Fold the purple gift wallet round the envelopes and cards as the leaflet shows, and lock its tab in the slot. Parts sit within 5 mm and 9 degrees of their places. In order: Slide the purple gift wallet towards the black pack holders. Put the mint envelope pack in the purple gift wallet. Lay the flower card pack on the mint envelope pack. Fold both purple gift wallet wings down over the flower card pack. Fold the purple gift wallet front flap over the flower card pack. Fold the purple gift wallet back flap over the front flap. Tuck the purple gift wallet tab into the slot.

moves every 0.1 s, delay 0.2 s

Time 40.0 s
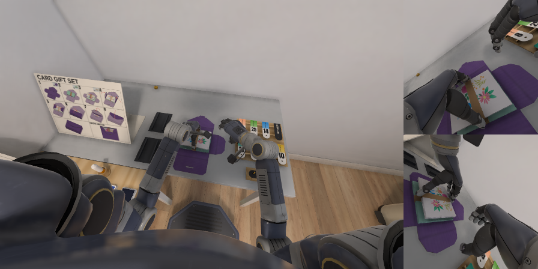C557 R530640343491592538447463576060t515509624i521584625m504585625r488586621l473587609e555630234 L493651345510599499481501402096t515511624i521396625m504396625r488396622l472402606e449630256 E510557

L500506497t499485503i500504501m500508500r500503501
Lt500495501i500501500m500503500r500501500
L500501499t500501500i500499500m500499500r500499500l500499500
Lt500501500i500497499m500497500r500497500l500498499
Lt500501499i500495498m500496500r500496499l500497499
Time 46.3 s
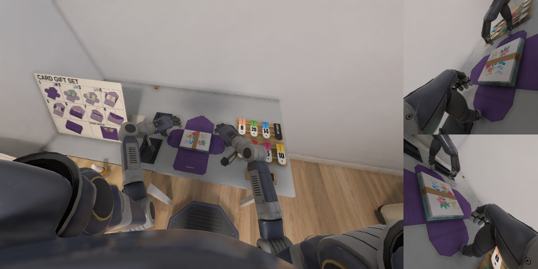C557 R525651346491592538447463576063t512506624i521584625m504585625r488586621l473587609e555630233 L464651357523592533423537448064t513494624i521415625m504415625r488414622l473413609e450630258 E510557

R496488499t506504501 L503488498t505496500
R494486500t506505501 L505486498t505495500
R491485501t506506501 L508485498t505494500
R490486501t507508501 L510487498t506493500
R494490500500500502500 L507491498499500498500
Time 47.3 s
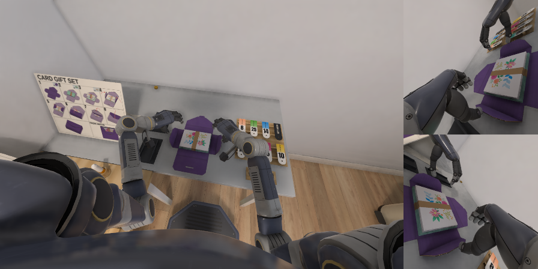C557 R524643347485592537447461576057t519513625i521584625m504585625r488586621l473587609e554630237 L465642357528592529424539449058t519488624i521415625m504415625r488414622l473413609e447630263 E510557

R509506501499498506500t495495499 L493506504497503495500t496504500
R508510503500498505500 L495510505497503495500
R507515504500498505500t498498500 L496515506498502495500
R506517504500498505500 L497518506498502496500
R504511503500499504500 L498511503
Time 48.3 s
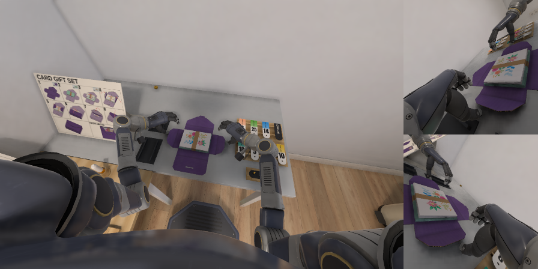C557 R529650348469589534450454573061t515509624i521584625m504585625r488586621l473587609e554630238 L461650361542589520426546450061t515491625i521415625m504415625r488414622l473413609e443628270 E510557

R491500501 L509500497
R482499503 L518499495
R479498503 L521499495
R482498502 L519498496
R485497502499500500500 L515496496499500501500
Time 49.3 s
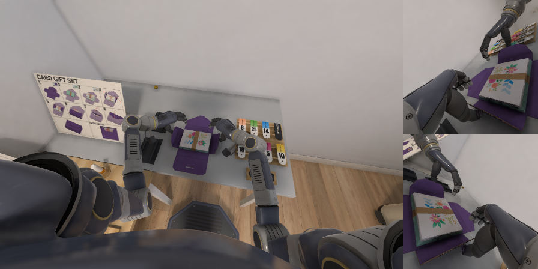C557 R517646351471590532451457576062t514507624i521584625m504585625r488586621l473587609e554630241 L473646359539590520428544447063t514492624i521415625m504415625r488414622l473413609e447629265 E510557

R482492503500507500500t503502501 L518493497500493500500
R482496504500506500500 L518496497500494501500
R485498504499505499500 L516498497499496501500
R488499503499504499500 L513499498500497501500t501499501
R490500502500504500500 L510500499500496500500t503497501
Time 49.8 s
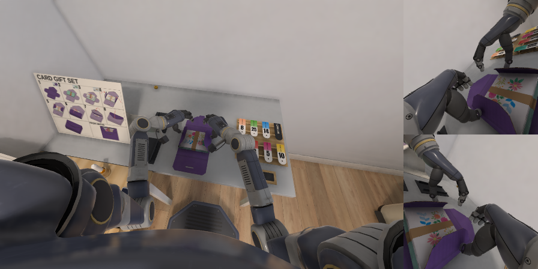C557 R508643354476591535461458582062t514507625i521584625m504585625r488586621l473587609e553630244 L482643358535591524434542438063t513493624i521415625m504415625r488414622l473413609e449630259 E510557

R493501502500504501500t505506500 L508500500500496499500t506494501
R495504502t508508500 L507504499t509491501
R497507501t511510500 L505508499500499499500t511489501
R500508499t513513501 L501508499t513488501
R503507499501501501500t514514501 L498507500t514487501
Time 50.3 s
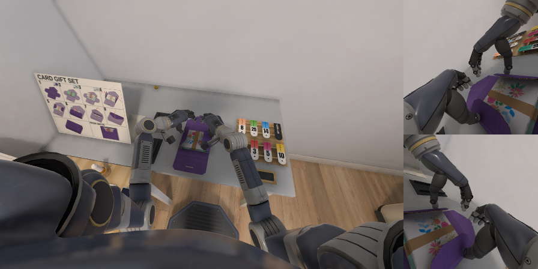C557 R506643355478591535464459584067t508502623i521584625m504585625r488586621l473587609e552630246 L484643360533591526437542435067t508497623i521415625m504415625r488414622l473413609e450630258 E510557

R505506500t515513501 L497506502t515488501
R507504500t514513500 L496505502499501498500t514488500
R510496499500505502500t512512500 L496503501499505499500t512489500
R512487497500510503500t509511500 L496500502499510500500
R512481495501511503500 L495497501498512501500
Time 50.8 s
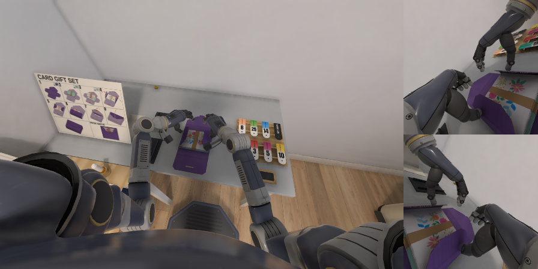C557 R510643354479591536467459585059t518511624i521584625m504585625r488586621l473587609e553630244 L481644360533591524434540436059t518489624i521415625m504415625r488414622l473413609e449630260 E510557

R511482493500510503500t504505500 L494494500498512501500t504495500
R508487490500507502500t498498500 L495494501499511502500t499500500
R504491486501505502500t493492500 L498498502499511503500t493506500
R498494476501505504500t492492500 L503500503498513505500t492508500
R493495466501505505500t494494500 L505501504498515506500
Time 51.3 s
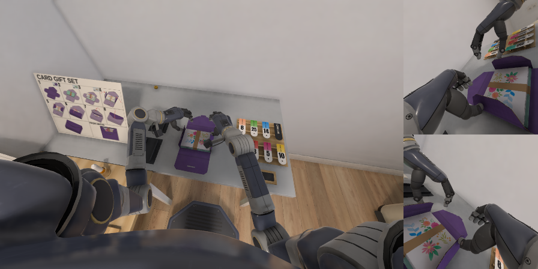C557 R515635350481590539483457589054t521515624i521584625m504585625r488586621l473587609e554630239 L479643360533593513420535451055t522485624i521415625m504415625r488414622l473413609e445628271 E510557

R490497462501505505500 L506501503498516507500t497503500
R488500462501505505500 L507501501498517509500
R484505463501502505500 L508503498499516510500
R480510464500499504500 L509504495500515511500
R476514462500497504500 L509504494501514512500
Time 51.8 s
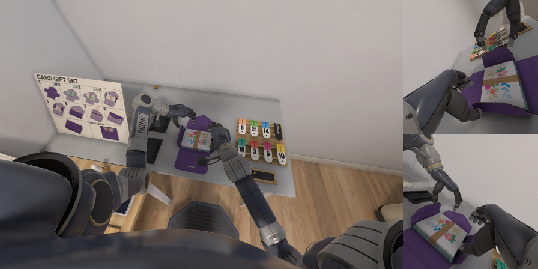C557 R508635331476587543494454589060t515509624i521584625m504585625r488586621l473587609e563628223 L482644361521598501405520477061t515491624i521415625m504415625r488414622l473413609e441622286 E510557

R474516460500497504500e519492482 L508504494501514513500
R476515462500497504500e517493487 L508504493501514512500
R479513467501498503500 L508505494501514512500
R485512476500499502500 L507506495501511514500
R490511484500499502500 L506505496502508515500
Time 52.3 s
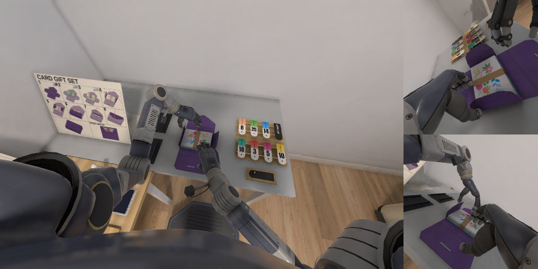C557 R495642311468585542493453588060t515509624i521584625m504585625r488586621l473587609e572624214 L485647358497600500400497504061t515491624i521415625m504415625r488414622l473413609e442618294 E510557

R495513492 L505505496502506513500
R499515496 L503503497501504510500
R500513498 L502502498500502506500
R500510499 L500503498
hold
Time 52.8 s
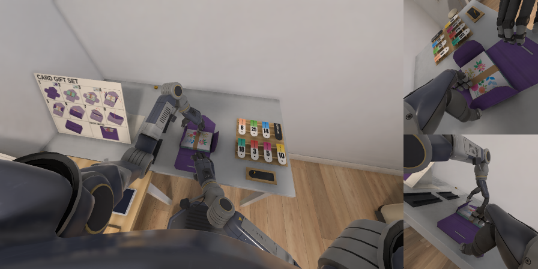C557 R492650306466584542493453588060t515509624i521584625m504585625r488586621l473587609e572623212 L487648357477597503404476514060t515491624i520416625m504415625r488414622l473413609e443616298 E510557

hold
R500501500t500499500
Li501499500
R501499500500499499500t500498500 L499503499500500500500
R505490499498498497500 L499501499499500496500
R509481499497496495500t499498500 L497498500499499491500i502498501
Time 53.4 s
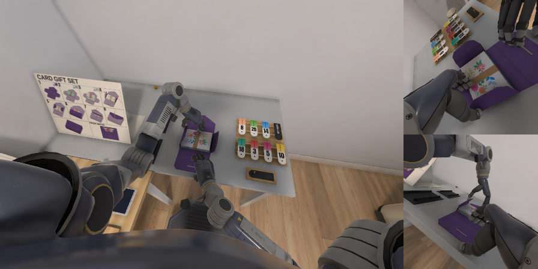C557 R492651306466584542493454588060t516510624i521584625m504585625r488586621l473587609e572623211 L487648357477597503404477514060t515491624i520416625m504416625r488414622l473413609e443616298 E510557

R512482499496495494500t499500500 L495495502499498489500
R516488500496494494500 L492493502500498489500i500500501
R524493503497492494500t500501500 L487493503500496487500i499501500
R532495506496490493500 L483492504500495485500e489503491
R539496508495488492500 L484493503501496488500
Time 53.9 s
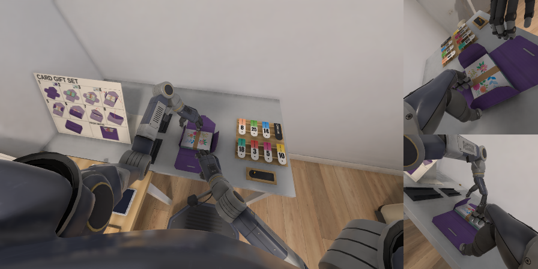C557 R501644307472590532479461590061t515508624i521584625m504585625r488586621l473587609e575622211 L484646358497600501401497511061t515491624i522415626m504415625r488414622l473413609e441618295 E510557

R542496509495486491500 L488495502501497491500
R541495509495487491500e504502510 L491495501500497494500
R537495510496488492500e496506514 L491494500500496498500
R530497513496489492500 L487488499501494502500
R523498516497490493500 L483483497502492504500
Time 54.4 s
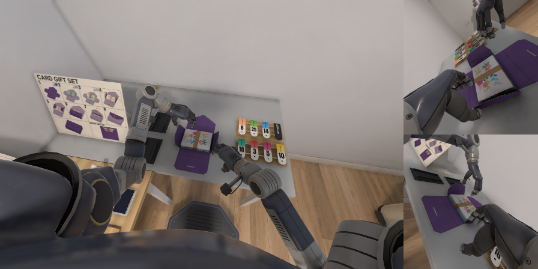C557 R523642312481596518453475584061t515509624i521584625m504585625r488586621l473587609e578623214 L478643360512599503401512503061t515491624i521415626m504415625r488414622l473413609e438619291 E510557

R517498524498490492500 L481484496502492504500
R514500532498490491500 L483488496502494503500
R510502536498490491500 L487492497501495502500
R509502538498490491500e437495560 L490495499500496503500
R508500536499491491500e457488556 L488496500500496504500
